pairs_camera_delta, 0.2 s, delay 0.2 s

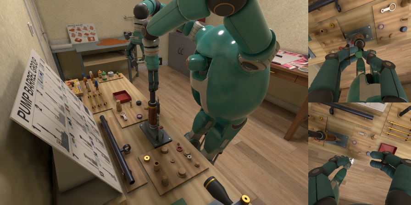R -97 -214 862, -15 92 36, -75 -34 57, 45, tips 0 -32 130, 12 30 130, -12 31 130. L -8 -70 737, 1 84 54, -15 -53 84, 8, tips 0 13 145, 12 -12 146, -12 -11 146. Base. Camera 617, -1 -84 -54

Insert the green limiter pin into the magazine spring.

R: position x=+0 y=+0 z=+0 grip=+1 thumb thumb_x=+0 thumb_y=+0 thumb_z=-1 index index_x=+0 index_y=+0 index_z=+0 middle middle_x=+0 middle_y=+0 middle_z=+0 | L: position x=+0 y=+3 z=+2 grip=+3 thumb thumb_x=+0 thumb_y=+3 thumb_z=+0 index index_x=+0 index_y=-2 index_z=+0 middle middle_x=+0 middle_y=-2 middle_z=+0 | base forward=+0 left=+0 turn_left=+0.0
